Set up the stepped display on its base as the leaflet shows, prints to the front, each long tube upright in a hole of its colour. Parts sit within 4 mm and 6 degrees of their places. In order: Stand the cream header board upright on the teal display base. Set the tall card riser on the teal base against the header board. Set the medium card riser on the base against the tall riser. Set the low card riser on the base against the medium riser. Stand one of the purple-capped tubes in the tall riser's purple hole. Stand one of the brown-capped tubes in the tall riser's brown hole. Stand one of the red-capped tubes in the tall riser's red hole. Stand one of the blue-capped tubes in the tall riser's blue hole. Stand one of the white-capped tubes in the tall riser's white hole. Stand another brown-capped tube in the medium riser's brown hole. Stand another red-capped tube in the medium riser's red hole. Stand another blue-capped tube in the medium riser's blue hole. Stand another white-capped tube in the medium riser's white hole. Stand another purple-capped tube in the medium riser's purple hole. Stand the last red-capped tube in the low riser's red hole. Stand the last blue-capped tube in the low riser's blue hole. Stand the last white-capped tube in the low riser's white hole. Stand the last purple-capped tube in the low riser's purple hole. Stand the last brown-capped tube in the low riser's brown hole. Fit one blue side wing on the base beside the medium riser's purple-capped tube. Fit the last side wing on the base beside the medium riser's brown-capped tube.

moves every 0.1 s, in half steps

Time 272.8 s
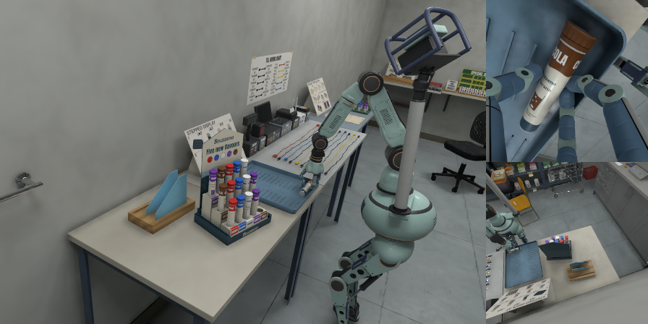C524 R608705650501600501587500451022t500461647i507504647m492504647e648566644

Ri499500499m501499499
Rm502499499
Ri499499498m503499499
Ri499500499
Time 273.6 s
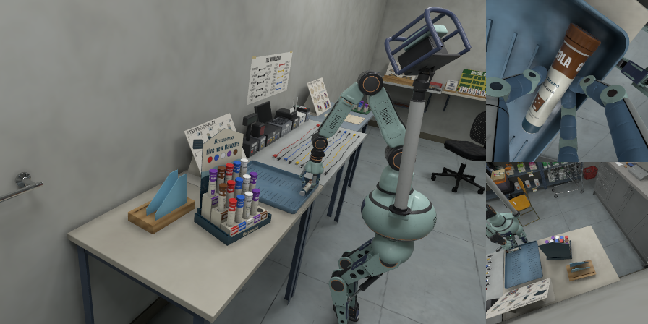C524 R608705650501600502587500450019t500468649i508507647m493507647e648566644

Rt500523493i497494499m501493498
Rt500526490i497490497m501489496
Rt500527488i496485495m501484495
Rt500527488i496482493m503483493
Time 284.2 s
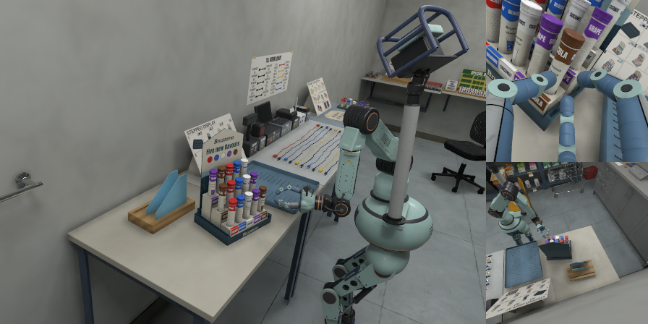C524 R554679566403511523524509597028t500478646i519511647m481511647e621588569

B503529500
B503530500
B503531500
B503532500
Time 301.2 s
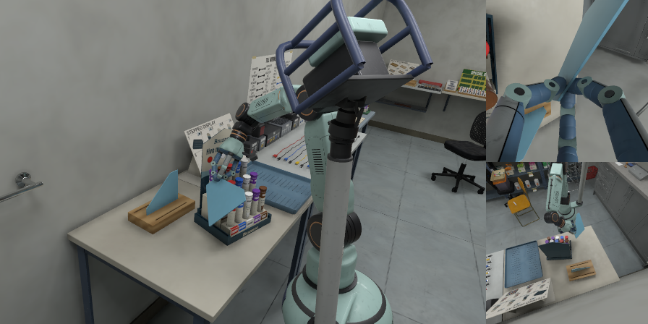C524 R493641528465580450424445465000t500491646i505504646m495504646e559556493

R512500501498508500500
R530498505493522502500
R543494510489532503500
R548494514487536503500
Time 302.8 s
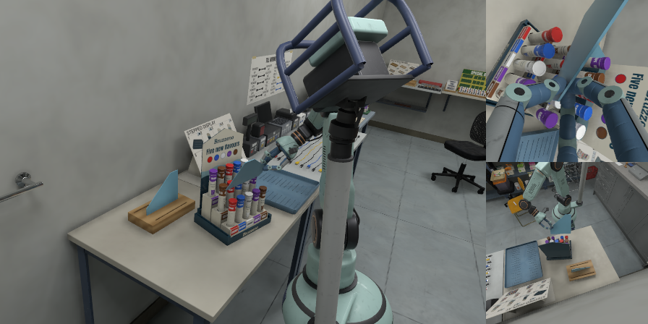C524 R536638556429567481438451561000t500491646i505504646m495504646e572553492

R560496549488534499500
R558496549486534499500
R560496549486536497500
R561496547486536497500
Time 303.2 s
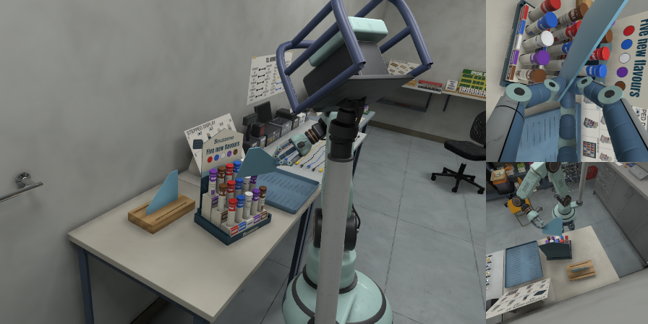C524 R549636567426567494456459580000t500491646i505504646m495504646e576554496

R561498547486536497500
R560496549486536497500
R558498549486536497500
R553500546488534497500
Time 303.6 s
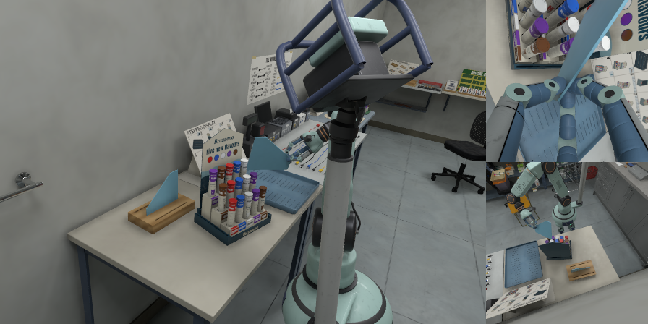C524 R562636579428569506479469593000t500491646i505504646m495504646e580556501

R544506539488536499500
R532514528487536501500
R520524519489534502500
R507534512489536502500
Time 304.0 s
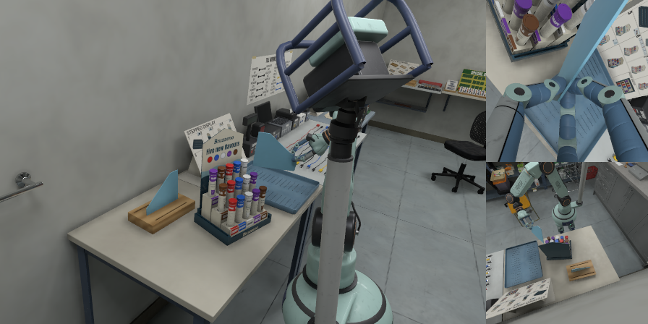C524 R568640585430569519504478597000t500491646i505504646m495504646e582556503

R493544502489536502500
R480552491489534503500
R469558482488534505500
R459566476490536506500
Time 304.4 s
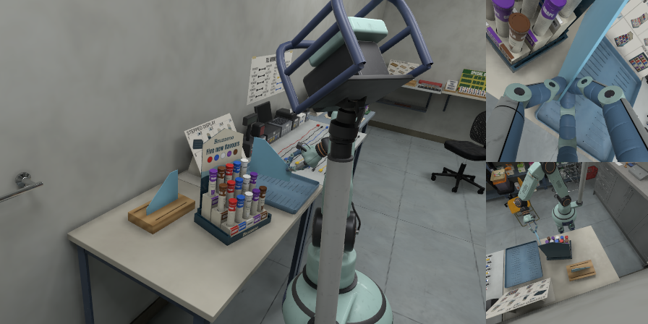C524 R563652583435569531531487594000t500491646i505504646m495504646e580556501

R453572474492536506500
R451572472490536508500
R452574470490536508500
R452574470490534506500
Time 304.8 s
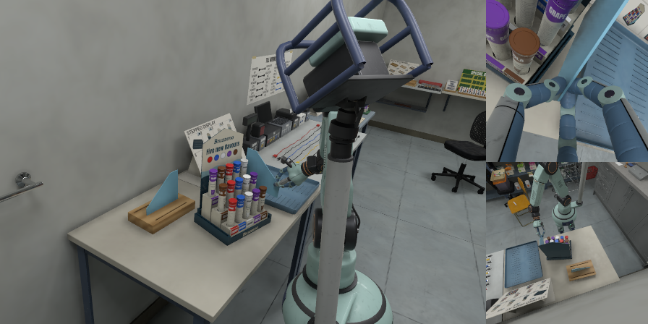C524 R553669577441568543556496583000t500491646i505504646m495504646e576556501

R459568474490530506500
R470560480493524504500
R482544489498514501500
R493528496500506502500
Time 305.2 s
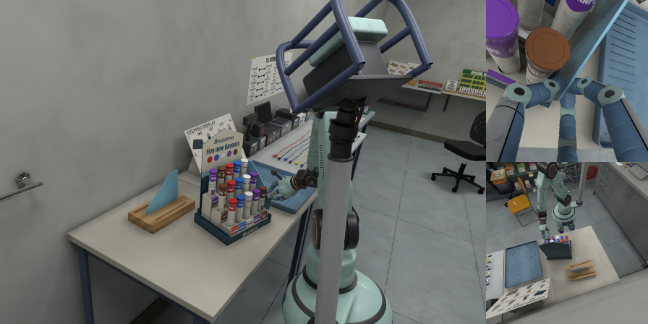C524 R547680574446569548568502574000t500491646i505504646m495504646e572559507

R498514500
R500504500
hold
hold
hold
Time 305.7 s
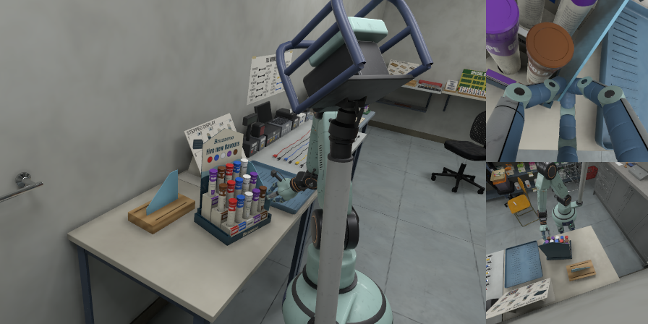C524 R547681574445568549568502573000t500491646i505504646m495504646e572560509

R501490502494500499500
R504484507489500495500
R505494505491500496500
R501510502495500497500
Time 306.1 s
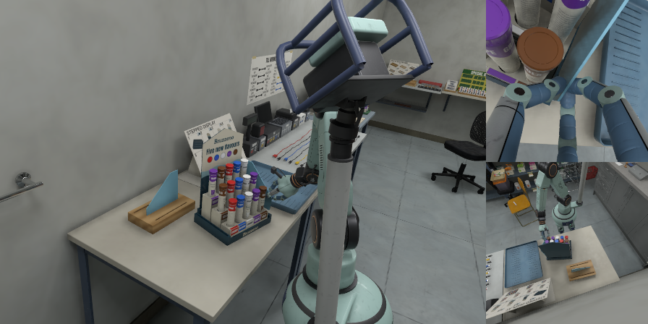C524 R548680574447572544568504573000t500491646i505504646m495504646e572558506

R500514502
R500510502
hold
hold
hold
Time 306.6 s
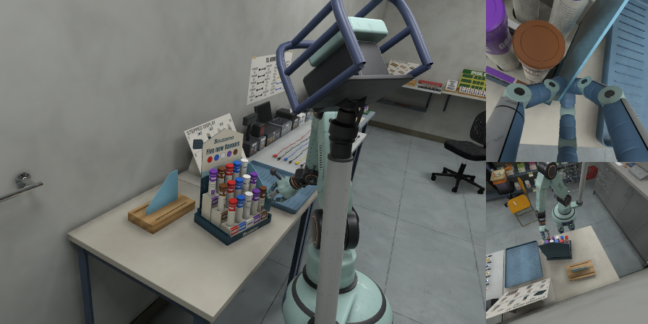C524 R548682575448573544568505573000t500491646i505504646m495504646e572559508

R500502498
R500504498
R500508498
R500510498
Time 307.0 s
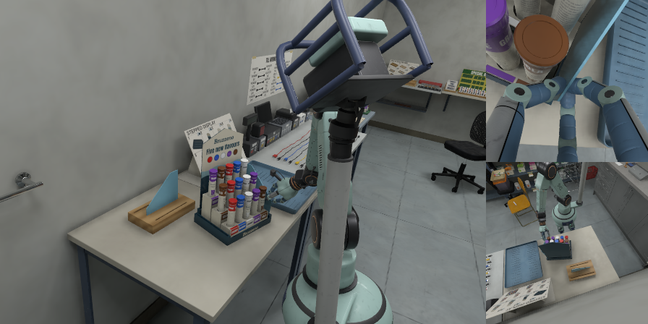C524 R548683574448573544568505573000t500491646i505504646m495504646e572560509

R500510498
R500512498
R500512498
R500508498
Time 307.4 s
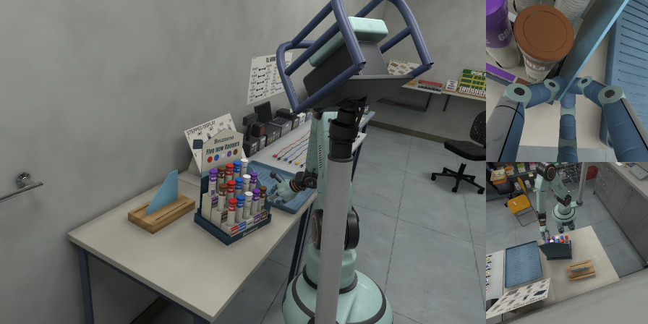C524 R548685574447573544568505573000t500491646i506504646m495504646e572561511

hold
R500508500
hold
hold
R500502500
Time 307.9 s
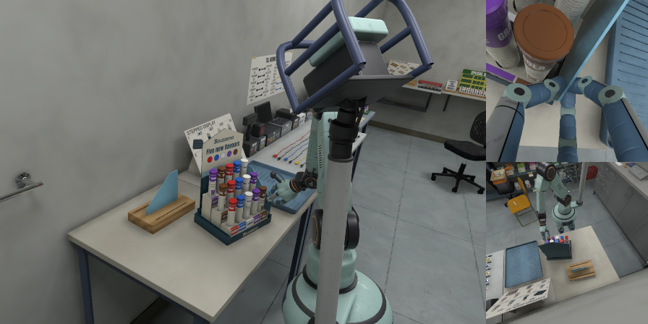C524 R548685574447573544568505573000t500491646i506504646m495504646e572561511

R500496498
R500494500
R500492500
hold
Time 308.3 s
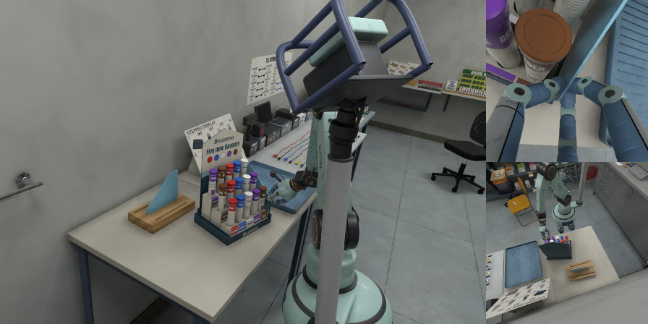C524 R548684574448573544568505573000t500491646i505504646m495504646e572560509

R500498500
hold
hold
R500500500500502500500
hold
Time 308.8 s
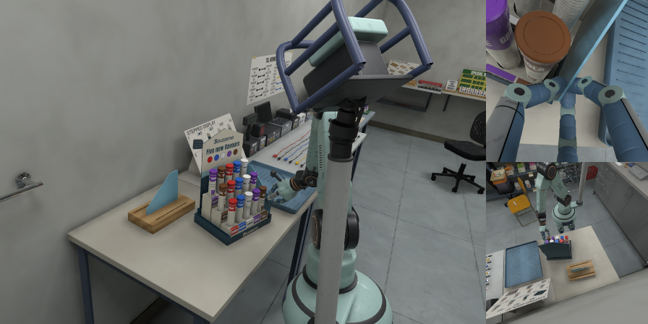C524 R548683574448573544568505573000t500491646i505504646m495504646e572560509

R500498500500502500500
R500498500500504500500
hold
R500498500500502500500
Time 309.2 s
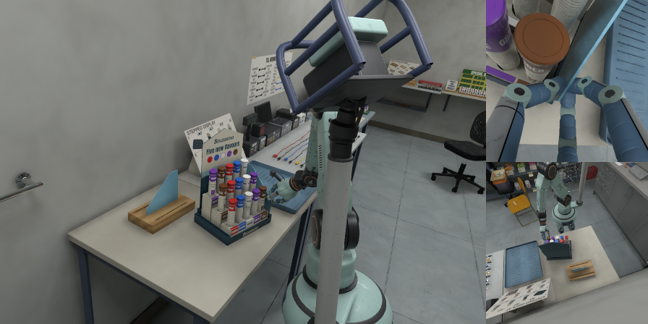C524 R548683574449573545570505571000t500491646i505504646m495504646e572559508

hold
R500500500
hold
hold
R500504500
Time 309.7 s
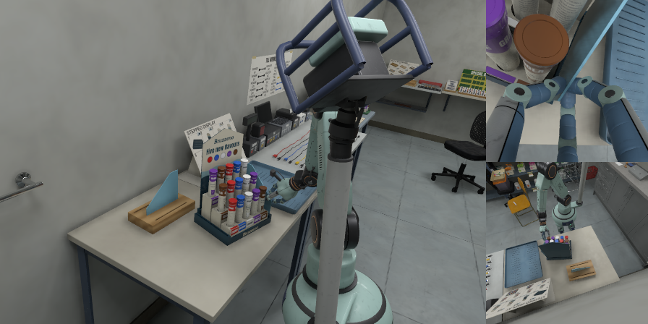C524 R548683574449573546570505571000t500491646i505504646m495504646e572559508

R502508500
R502510500
R502510500
R500510498
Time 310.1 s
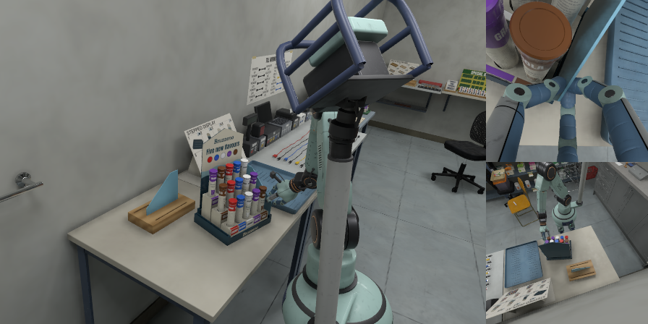C524 R548685574449573546570505571000t500491646i505504646m495504646e572560510

R500506498
R500504500
hold
hold
hold
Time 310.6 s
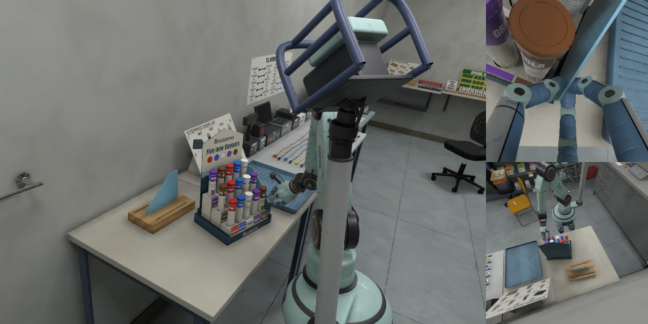C524 R548686574449573546570505571000t500491646i505504646m495504646e572561511

hold
R500504498
R501508496
R503512497
R503514497
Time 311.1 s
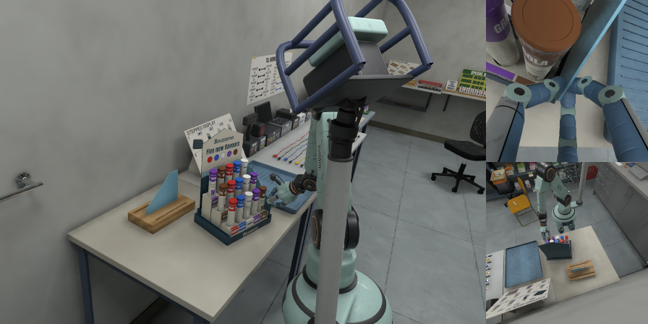C524 R548688573449573546570505571000t500491646i505504646m495504646e572562513

R503516497
R500512498498500500500
R500506500497500497500
R498504501495500495500
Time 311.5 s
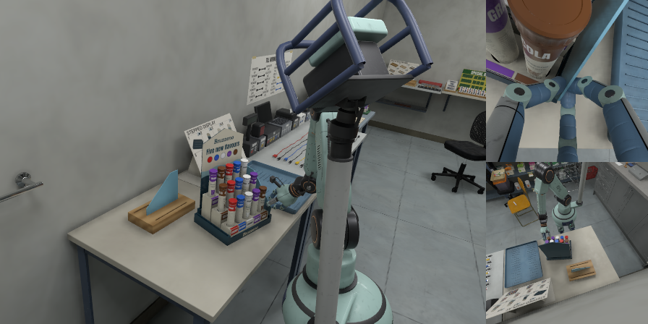C524 R549690573450574545570505571000t500491646i505504646m495504646e572563515

R498504501493502494500
R498504501493502494500
R497504503495500497500
R497506503495500497500
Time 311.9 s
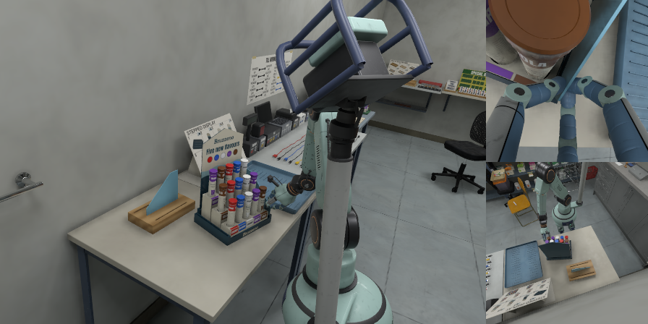C524 R548691574453577542571505570000t500491646i505504646m495504646e571563514

R498506501493500494500
R500504502
R498502501497500497500
hold
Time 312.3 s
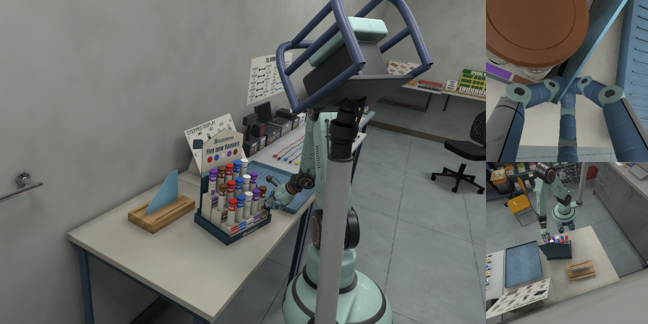C524 R548692574455580539571506570000t500491646i505504646m495504646e570563514

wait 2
R500502500t500511494i487492491m513492491
Rt500501500i499500500m501500500
Rt500498500i502501500m498501500
Rt500496500i503502500m497502500
